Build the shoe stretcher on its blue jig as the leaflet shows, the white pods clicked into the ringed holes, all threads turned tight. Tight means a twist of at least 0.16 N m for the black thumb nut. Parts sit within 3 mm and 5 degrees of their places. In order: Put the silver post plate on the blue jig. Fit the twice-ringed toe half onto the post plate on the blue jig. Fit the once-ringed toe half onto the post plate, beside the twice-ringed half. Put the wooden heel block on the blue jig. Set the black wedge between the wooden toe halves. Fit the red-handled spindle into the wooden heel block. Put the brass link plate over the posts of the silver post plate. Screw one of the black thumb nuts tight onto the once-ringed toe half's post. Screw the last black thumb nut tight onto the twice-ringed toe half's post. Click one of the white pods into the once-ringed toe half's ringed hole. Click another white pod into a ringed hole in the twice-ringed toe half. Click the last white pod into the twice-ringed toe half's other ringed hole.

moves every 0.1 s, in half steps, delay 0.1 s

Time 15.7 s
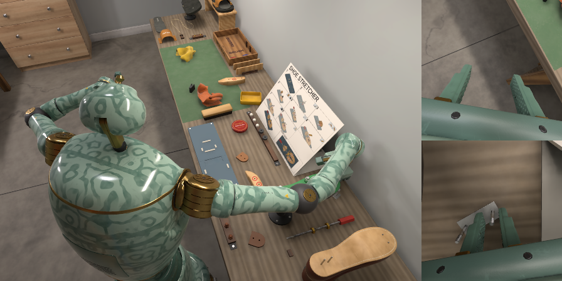C549 R602747403487599494464501593022e558691356 L395718504522582553593500463060e317688449

hold
R499498498500500500500
hold
hold
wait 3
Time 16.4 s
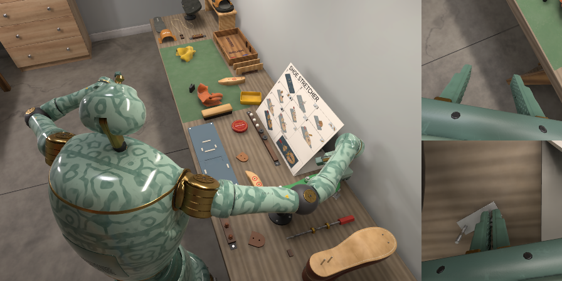C549 R602746403487599494464501593005e558691355 L395718504522582553593500463060e317688449

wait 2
R500482500
R499464498500498500500
R495436498504492500500
R485410501512484496500
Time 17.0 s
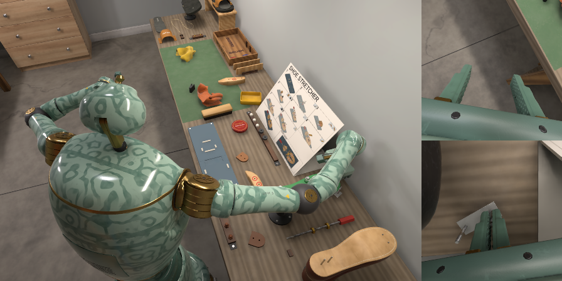C549 R602739403488599496462499592005e559688353 L395718504521582553593500463060e317688449

R462400504519468490500
R436406511527452483500
R414424521524448476500
R397442527519450472500
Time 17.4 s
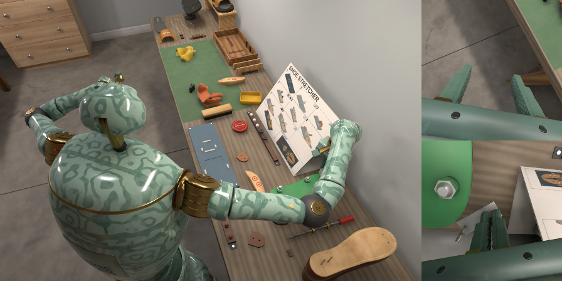C549 R592721405498600509439492579005e559681341 L396718504522582553593500463060e317688449

R387460535512454471500
R385472536506460472500
R385484538500466475500
R385492538496470480500
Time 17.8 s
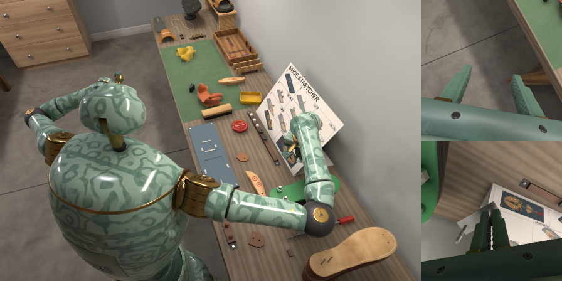C549 R569713413516597518417504555005e559675332 L395718504521582553593500463060e317688449

R382500538492472481500
R381504536490474485500
R381510536488476490500
R381514536486478496500e493498610
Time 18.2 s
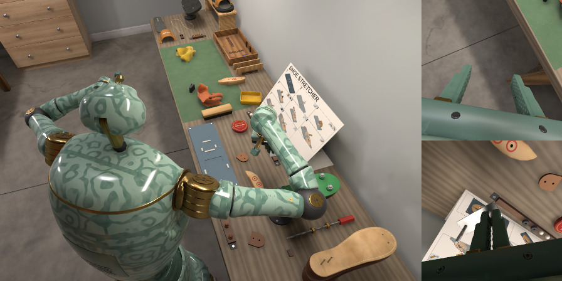C549 R543713421525595516409518537005e560683347 L395718504521582553593500463060e317688449

R381520531483480502500e486478611
R380524530480480506500e480476608
R379530528480482513500
R380536525480484517500e458498601
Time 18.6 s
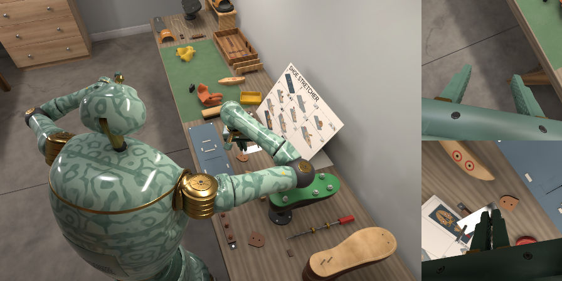C549 R514719429521598505404520518005e555680377 L395718504521582553593500463060e317688449

R381544522479484520500
R385550522478484523500
R399558519481488524500
R417564514486490521500e454570538
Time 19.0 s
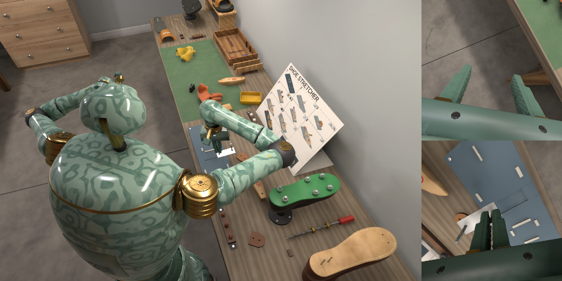C549 R492728433509599492401509506005e547683392 L395718504521582553593500463060e317688449

R447554507492494515500e467564515
R477538503497498508500
R493520499500500504500
R497506499
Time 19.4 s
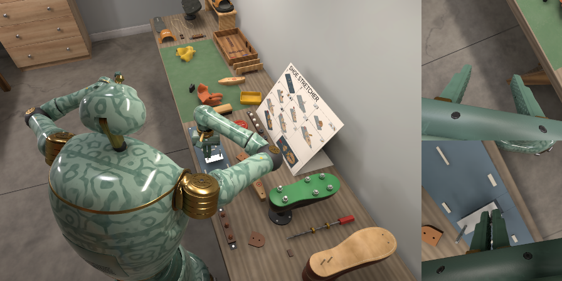C549 R483738434500599487400501502005e539694397 L395718504522582553593500463060e317688449

hold
hold
R500500500
R498504501499500498500
R498508501
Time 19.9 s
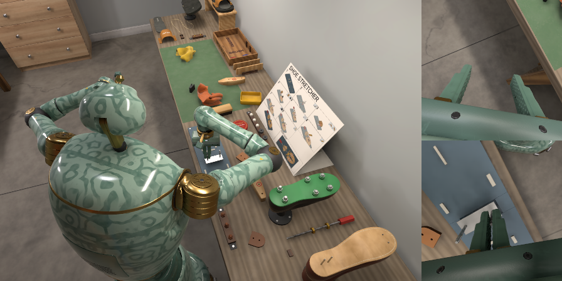C549 R483739435500599487400500502005e539696397 L395718504522582553593500463060e317688449

R498508501
R500510500
R499510498
R499510498
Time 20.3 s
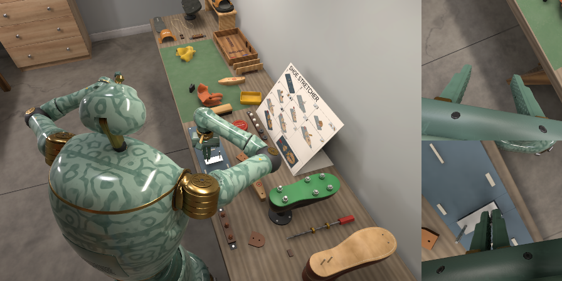C549 R483741435501599486400501502005e538697397 L395718504522582553593500463060e317688449

R499508498
R500510500
R500508500
R500498500
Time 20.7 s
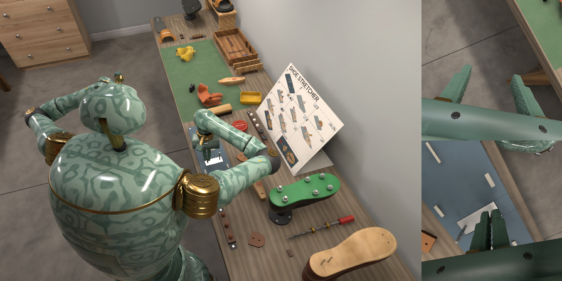C549 R483743435500599487400501502005e538698397 L395718504522582553593500463060e317688449

hold
hold
hold
hold
hold
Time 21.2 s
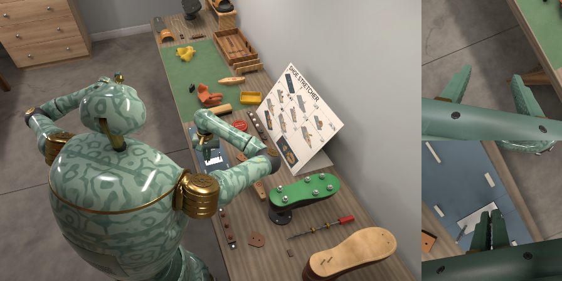C549 R483743435500599487400501502005e538698397 L395718504522582553593500463060e317688449

R499500498500500500510
R499500498500500500507
hold
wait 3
R500484500
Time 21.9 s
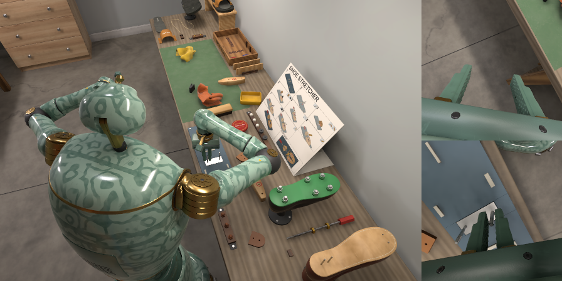C549 R482743435500599486400501502012e538698397 L395718504522582553593500463060e317688449

R500468500
R503448501501496497500
R506434508503488496500
R519438528505468493500e498458517
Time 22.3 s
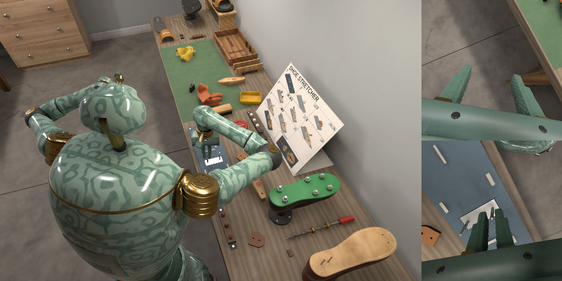C549 R483737435501599487400501501012e539693399 L395718504522582553593500463060e317688449

R534454548508446489500e493468517
R543472561506434486500e491466518
R549486567501432481500e488474520
R550498569493432479500e478478527
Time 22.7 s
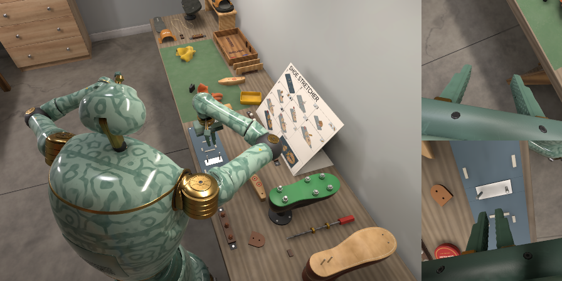C549 R489727445512599494407509466012e538684402 L395718504521582553593500463060e317688449

R550508569482436475500e469476535
R548512565474444473500e456470541
R543514556470450473500e448470543
R533512541474462480500e453476536
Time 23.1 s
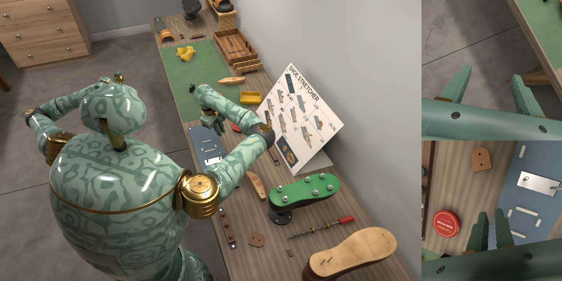C549 R500728459532594491435515425012e531678410 L395718504521582553593500463060e317688449

R521508527481476485500e466486522
R512504514491488491500e480494513
hold
hold
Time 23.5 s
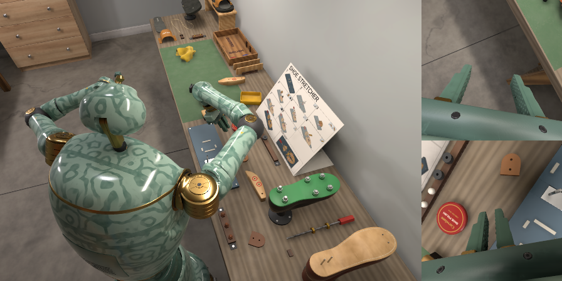C549 R505730466545588485454508412012e523675416 L395718504521582553593500463060e317688449

hold
hold
hold
R499500498
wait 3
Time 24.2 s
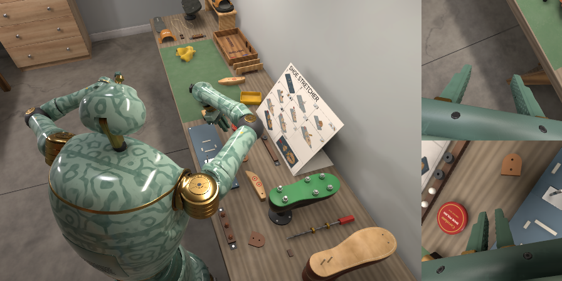C549 R505730466545588485454509412012e523675416 L395718504522582553593500463060e317688449

B500501498
B501505492
B502510484
B503515475
B504520467
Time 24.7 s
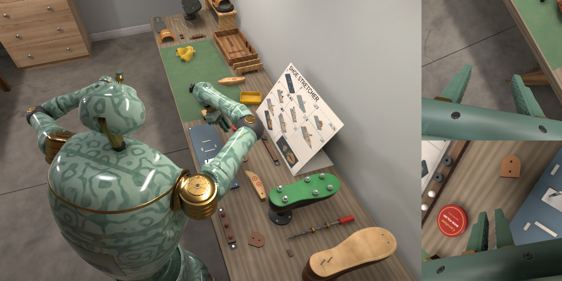C549 R507730465544588484451509413012e523675414 L398718506523582553592500461060e318688453

B506525460
B507529453
B508534445
R500500500 B509538438
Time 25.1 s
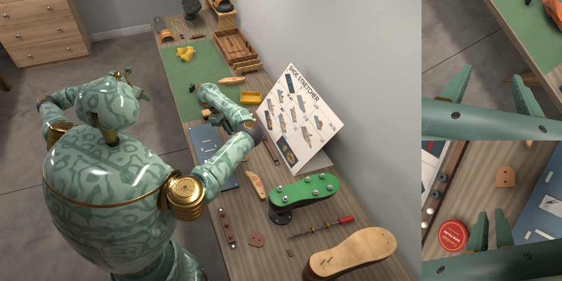C549 R511730460542588479441509419012e521675407 L408718513529582550587500450060e322688470

B510540434
B511543430
B512545425
B513547422
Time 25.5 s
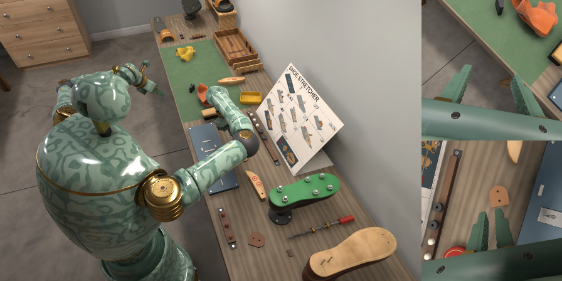C549 R517730450537588471427509433012e517675396 L426718523538582543575500434060e334688498

B513549420
B513549419
B513549419
B513549420
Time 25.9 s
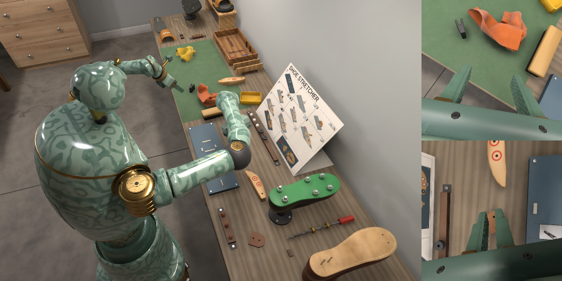C549 R522730437529588463412509453012e509675385 L452718530548582532557500418060e356688527

B513548420
B512546423
B511545427
B511543430
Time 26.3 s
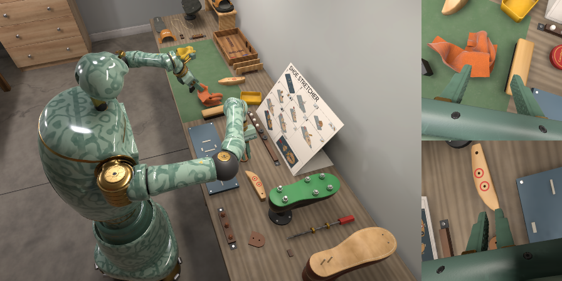C549 R524730423519588457404509475012e498675375 L478719530554582520535500406060e384688550

B510539435
B509536441
B508532447
B506528454
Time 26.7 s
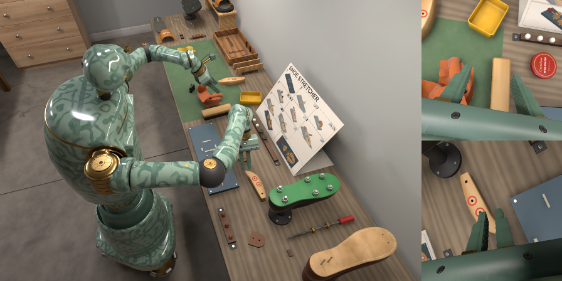C549 R522730411510588454401509495012e488675370 L498719525557582509516500401060e411688564

B505523462
B504518470
B503514478
B502509487
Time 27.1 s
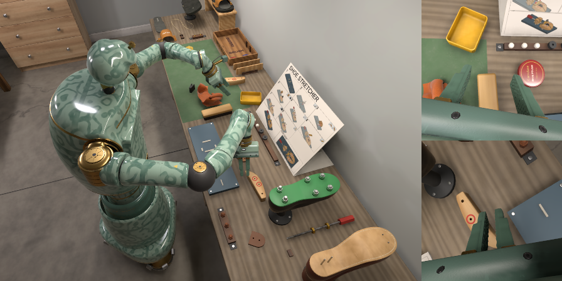C549 R520730404505588453401509507012e481675367 L510718520557582502504500400060e429688569

B501503494
hold
hold
hold
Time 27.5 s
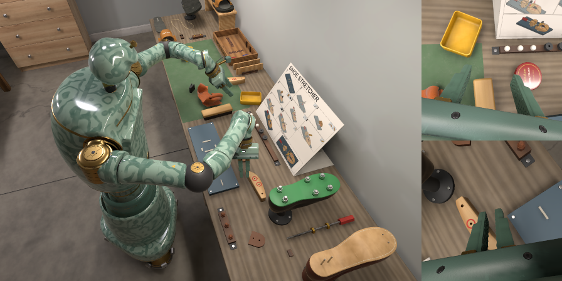C549 R520730402503588453401509509012e479675367 L513718519557582500501500400060e432688570

hold
R515502499500488500500
R530506498497476499528
R541510496494466501500
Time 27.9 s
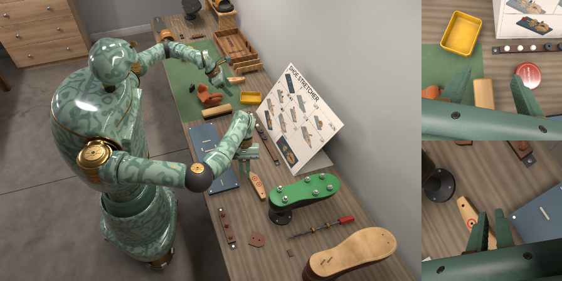C549 R522730402506588453400509503013e479678367 L513718519557582500501500400060e432688570

R548514497488460504533
R548522497482456505500
R544530497478458505500
R529534498482470505500
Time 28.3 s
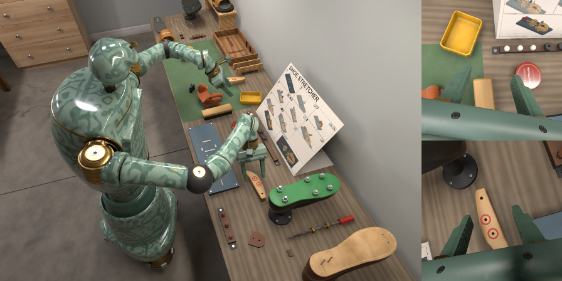C549 R531734402516585449403505477060e479684371 L513718519557582500501500400060e432688570

R513530500490484503500
R504518498
hold
hold
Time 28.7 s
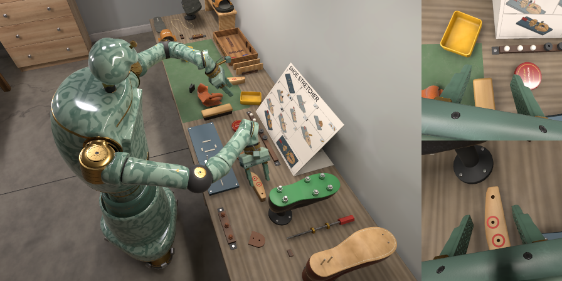C549 R535740401521581445407499463060e478690375 L513718519557582500501500400060e432688570

hold
R498516501499498498493
R499532503499498498492
R499538503
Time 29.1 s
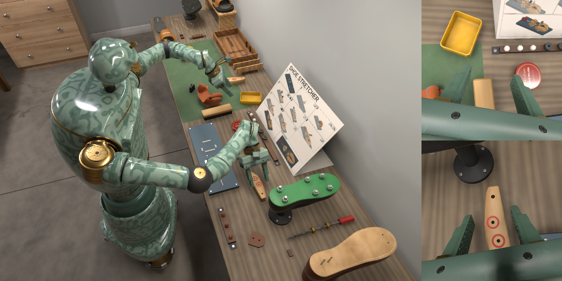C549 R535741401522580445407500463053e478691375 L513718519557582500501500400060e432688570

R498534501502500499500
R497520499
hold
hold
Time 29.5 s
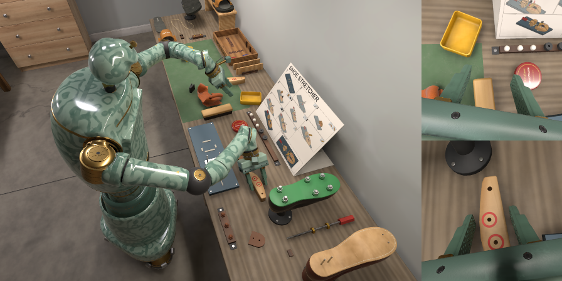C549 R535748402523580445407500463052e477695376 L513718519557582500501500400060e432688570

R500500500500500500460
R500500500500500500460
R498498501500500500460
hold
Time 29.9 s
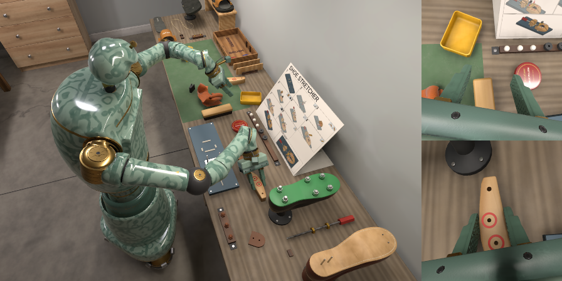C549 R535748402523580445407500463036e477695376 L513718519557582500501500400060e432688570

hold
R499498498
hold
hold
hold
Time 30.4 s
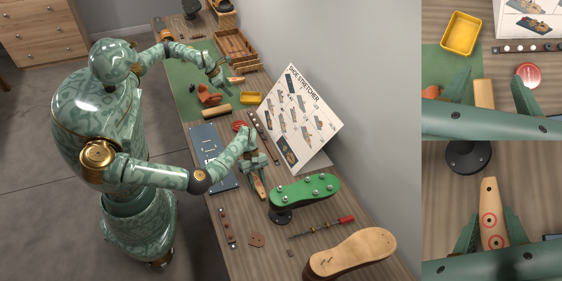C549 R535748402523580445407500463036e477695376 L513718519557582500501500400060e432688570

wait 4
R498484501
R498466501502502499500
R494442501508508494500
R489426506518516486500
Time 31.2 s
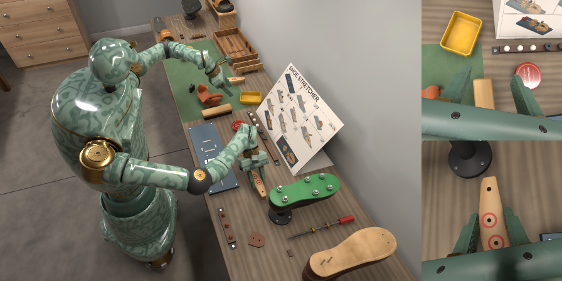C549 R535744402523581446407502464036e477693375 L513718519557582500501500400060e432688570

R482432509530528480500
R478446514542540473500
R474458516546548471500
R473464517548552475500
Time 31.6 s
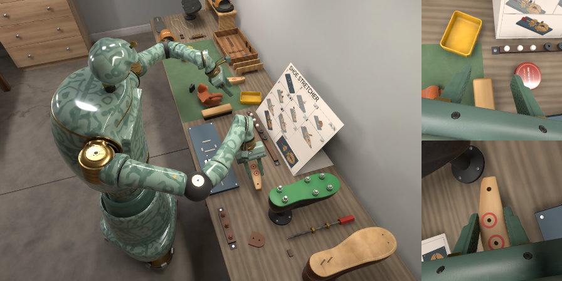C549 R531730404527588461404525490036e478686365 L513718519557582500501500400060e432688570

R471466518550554478500
R471468518549554481500e486496453
R469470519549556485500
R467474520549558490500
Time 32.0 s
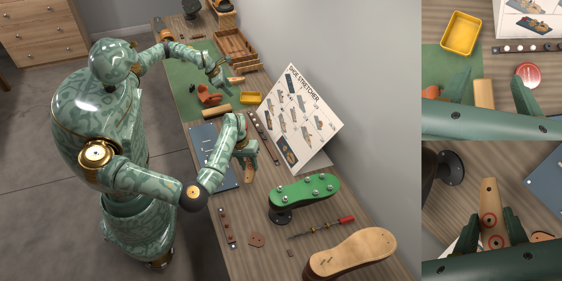C549 R524723409531594486418534545036e475683352 L513718519557582500501500400060e432688570

R466476518547560495500
R465478519546562501500
R463480520544564506500
R460486519542564512500
